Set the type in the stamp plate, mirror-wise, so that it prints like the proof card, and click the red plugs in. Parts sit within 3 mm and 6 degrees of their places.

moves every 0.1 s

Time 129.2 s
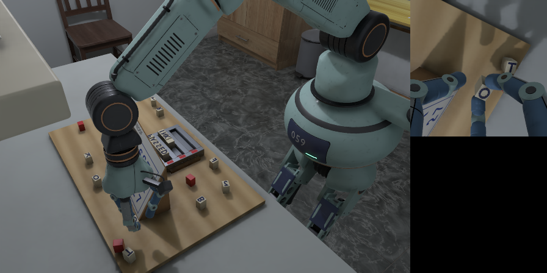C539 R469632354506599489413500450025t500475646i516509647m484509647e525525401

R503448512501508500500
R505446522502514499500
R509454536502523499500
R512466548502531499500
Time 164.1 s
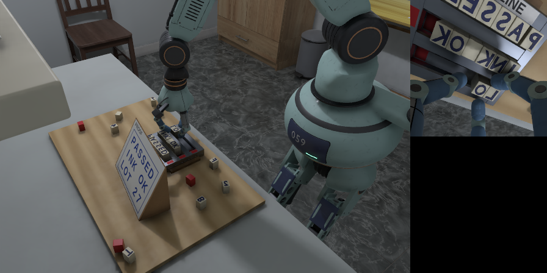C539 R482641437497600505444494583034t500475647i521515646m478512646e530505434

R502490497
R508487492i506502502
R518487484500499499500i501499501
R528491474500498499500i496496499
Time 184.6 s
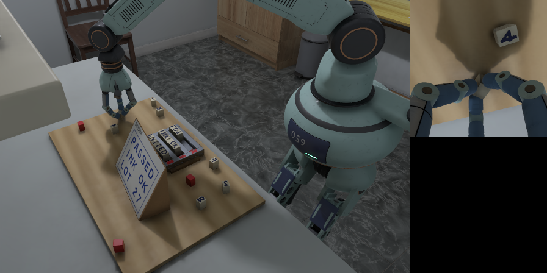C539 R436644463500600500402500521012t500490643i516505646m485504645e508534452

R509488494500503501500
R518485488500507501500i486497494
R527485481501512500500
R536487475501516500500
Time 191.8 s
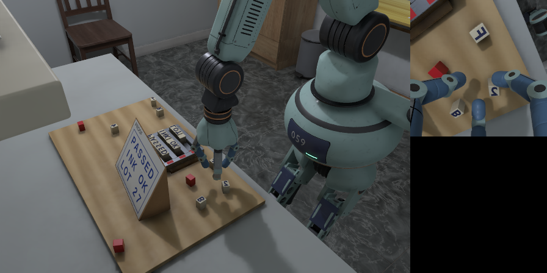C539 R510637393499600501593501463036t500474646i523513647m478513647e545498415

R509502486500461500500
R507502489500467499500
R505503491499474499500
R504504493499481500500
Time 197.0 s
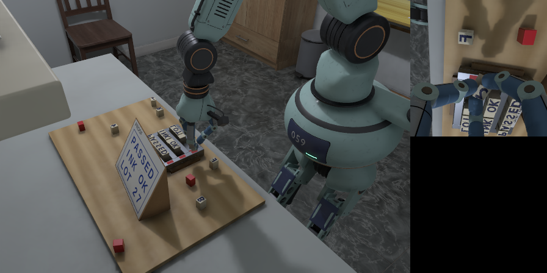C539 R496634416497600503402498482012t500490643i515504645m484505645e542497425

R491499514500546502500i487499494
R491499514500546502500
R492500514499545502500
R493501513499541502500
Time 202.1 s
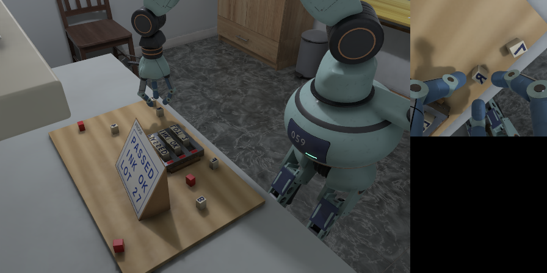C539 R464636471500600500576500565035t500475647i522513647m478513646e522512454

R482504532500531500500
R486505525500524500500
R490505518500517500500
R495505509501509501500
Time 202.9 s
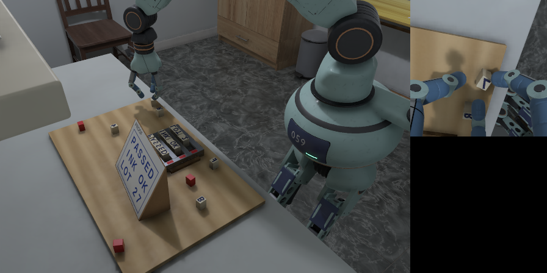C539 R457639484500600500596500528035t500475647i522513647m478513646e517520461

R500500500
R501503500
R500508500500498500500
R500511499
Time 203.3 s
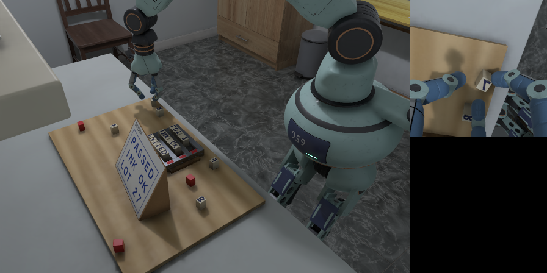C539 R457641484500600500596500529035t500475647i522513647m478513646e517520461

R500511499500499500500
R500508500
hold
hold
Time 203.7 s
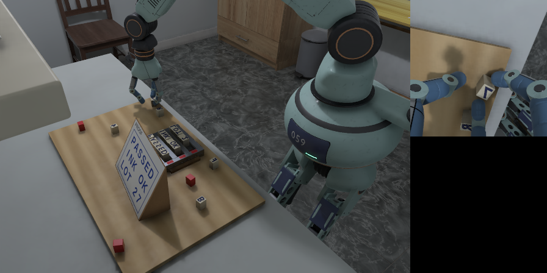C539 R456645484500600500595500530035t500475647i522513647m478513646e515522461

hold
Rt500513500i489494500m509495501
hold
Rt500512499i489494499m510494500
Rt500502499i498499499m502499499
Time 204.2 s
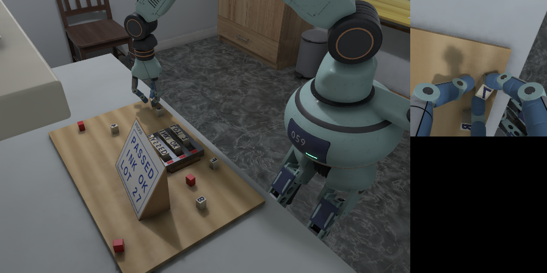C539 R456644484500600500595500530017t500487647i516508648m483509648e515522461

Rt500502498i494498496m506498496
Rt500504497i489495494m510495494
Rt500508496i485493492m514493492
Ri486494493m514494493
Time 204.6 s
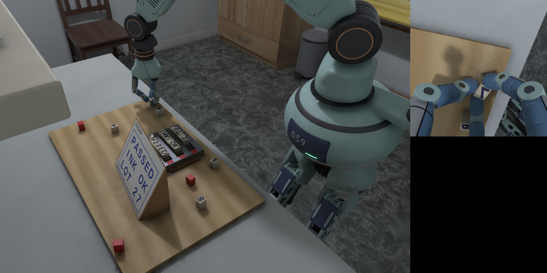C539 R456645483500600500595500530012t500491644i515505646m484506646e515522461

hold
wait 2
Rm514496494
R500499500
R500497500i486496493
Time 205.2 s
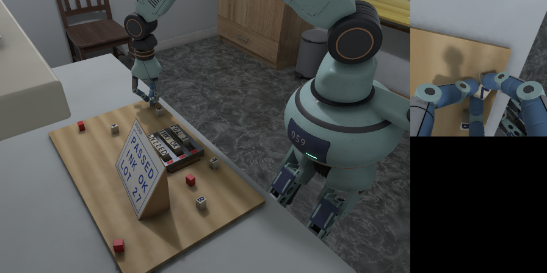C539 R456644483500600500595500530012t500491644i515505646m484506646e516522461

R501492498500498500500
R502485496500496500500
R506480488500490500500
R513480476500479500500
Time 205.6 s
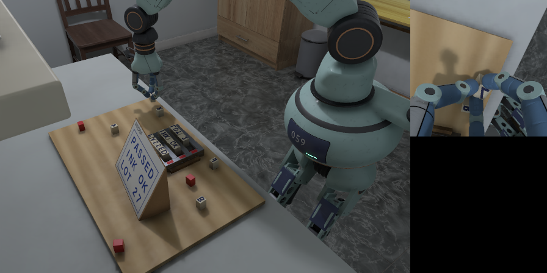C539 R458639481500600500593500537012t500491644i515505646m484506646e518518459

R521483464501469500500
R525487456501462500500i486497493
R528490451501457500500
R529493450502456500500
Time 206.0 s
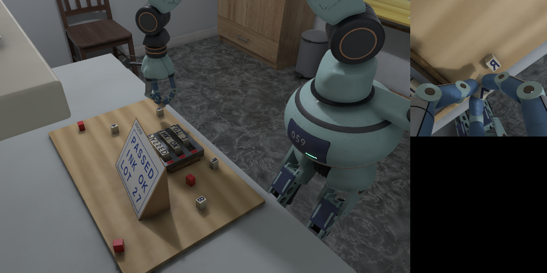C539 R470632460498600502552499585011t500491644i515505646m484506646e527506448

R529494451502457499500
R528495450501456499500
R528497450501457499500m515497493
R528499452502458498500
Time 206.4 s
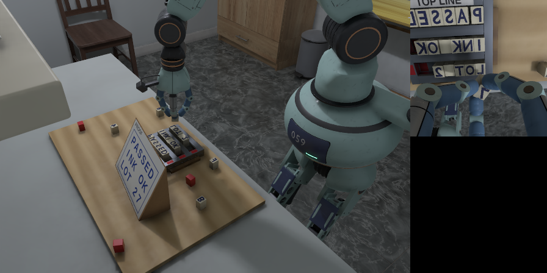C539 R483630439497600504488496599011t500491644i515505646m484506646e536499437

R525502457502462498500
R521505462501467499500t500503498
R515509472500476499500
R510515482500484499500
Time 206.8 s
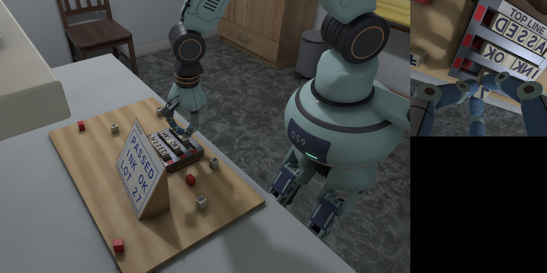C539 R491633424497600505446494584011t500491644i515505646m484506646e540498429

R505516492500492499500
R502512497
R500506499
R500502500
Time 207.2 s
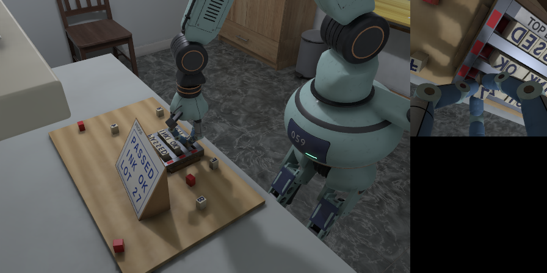C539 R492638422497600505442495581011t500491644i515505646m484506646e537500427

hold
Ri486498494
hold
R500501501500501501500
R499503502500502501500
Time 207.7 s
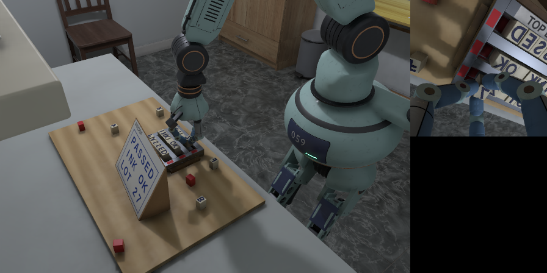C539 R492638423497600505443494582012t500491643i515505646m484506646e537500427

R499504502500502500500
R499505501
R499505501
R499504501t500503499
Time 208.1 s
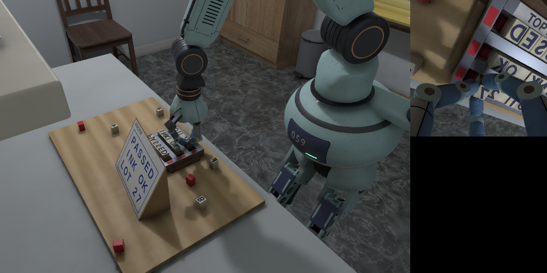C539 R492640423497600505444495583012t500491643i515505646m484506646e535502427

R499503502
R499503502i485498493
R499503501
hold
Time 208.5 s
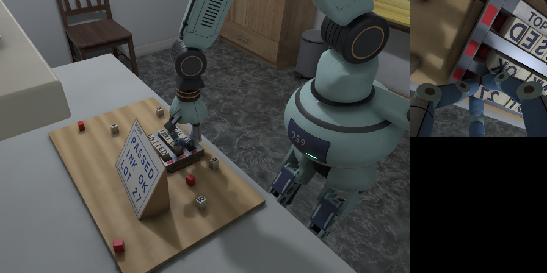C539 R491642424497600505444495583012t500491644i515505646m484506646e534503427

R500501501
R500501501
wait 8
Rt500503499i489498496m511497496
Rt500501500i496500499m504499499
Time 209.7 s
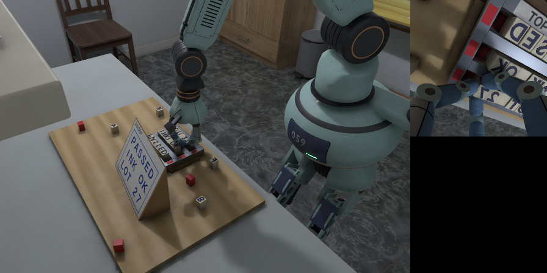C539 R491642424497600505444495583012t500491644i515505646m484506646e534503427

Rt500499500i501501500m499501500
Rt500497500i503502500m497502500
Rt500495500i504503500m496503500
Rt500486501i508507500m492507500
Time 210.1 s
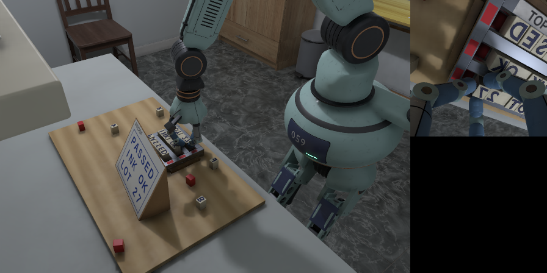C539 R491642424497600505444495583019t500487645i517506646m480508646e534503427

Ri509509500m495506500
Rt500491501i510510501m498504500
Rt500496501i509508502
R499501499i509506502
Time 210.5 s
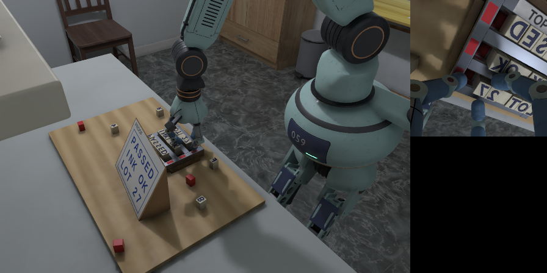C539 R492642424497600505444494583035t500475646i521514645m477513646e534503428

R499500499i509505503
R499496499i509503503
R498492500500501500500i509502503
R496487503499502501500i508501503
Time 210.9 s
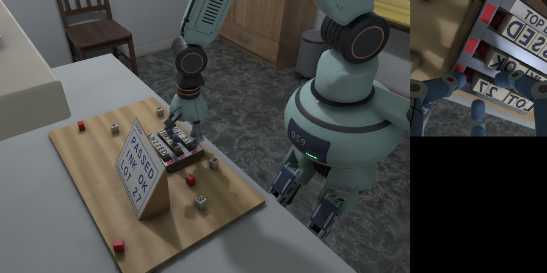C539 R491639424496600504445494584039t500475646i526517647m477513646e535501428

R491484507498505502500i506500502
R481487516495512503500i497497500
R470492524492518504500i493496499
R461496529489523505500
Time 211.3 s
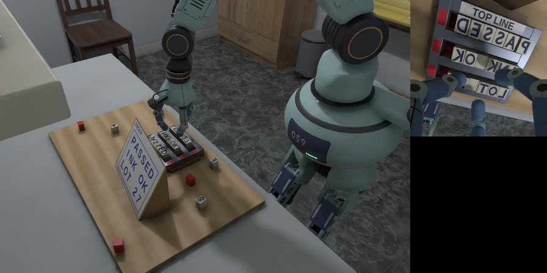C539 R481634432492600496464501593038t500475646i525514648m477513646e536500433

R455499532487527506500i496498499
R452501531486528505500
R449502528485528504500
R447503524484528504500
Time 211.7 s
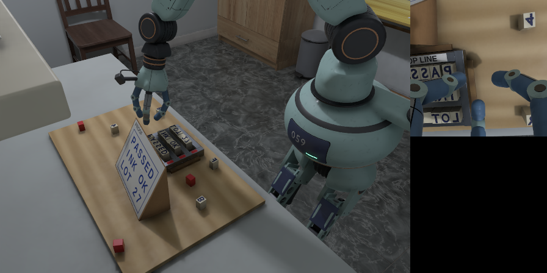C539 R459634444481596480505521598036t500475646i523513647m477513646e527506445

R447504521483528503500
R446504517482527501500
R446504514481526500500
R446504511481525499500
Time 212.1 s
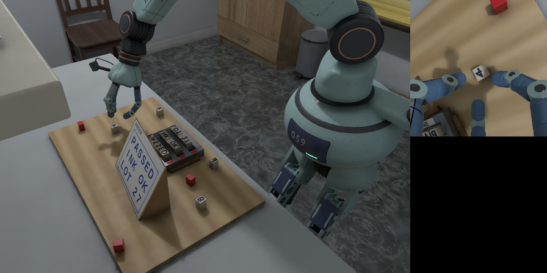C539 R434636450469588465542546578036t500475646i523513647m477513646e516519454

R447505507481524498500
R453505503483520498500
R460505501485517498500
R469505500488513498500
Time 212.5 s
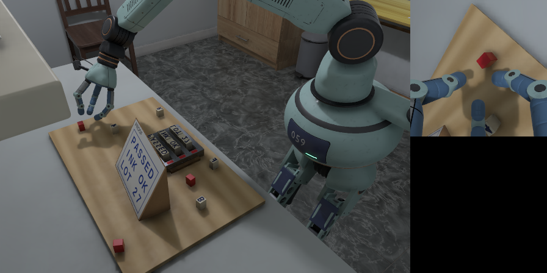C539 R415637452462580455563559550036t500475646i523513647m477513646e508536460

R476505499491510498500
R485505499494506499500
R493505499497503500500
hold
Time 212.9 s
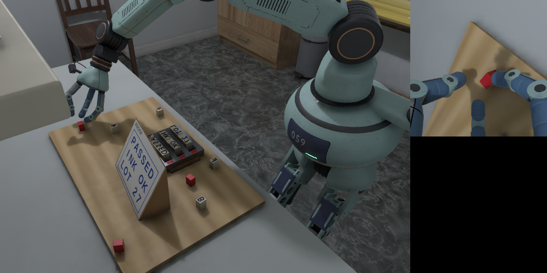C539 R409639452459578452568561541036t500475646i523513647m477513646e505544462

R500501499
hold
hold
R497500499
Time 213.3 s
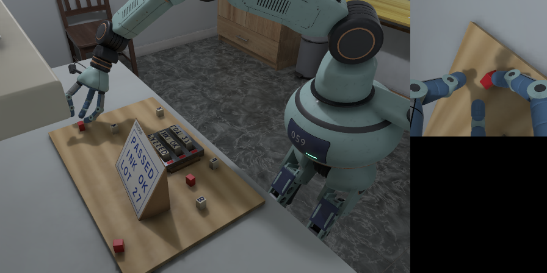C539 R409639451459577452568561540036t500475646i523513647m477513646e505544462

R495501497499501500500
R495502497
R496504497500501501500
R497508498
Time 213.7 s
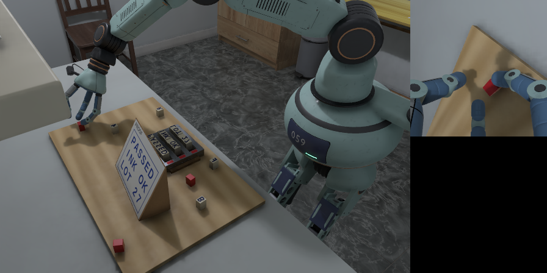C539 R407641450458577452568562539036t500475646i523513647m477513646e504546461

R499510499
R500509500
R500506500
R500504500
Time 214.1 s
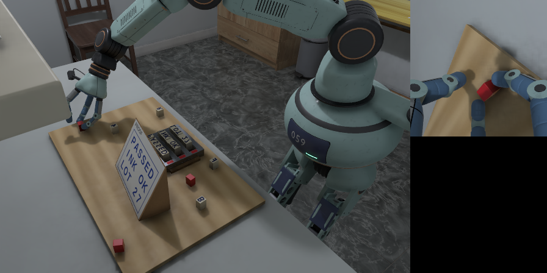C539 R407644450458577452568562539036t500475646i523513647m477513646e503549462

hold
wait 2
Ri497498501m503499501
hold
hold
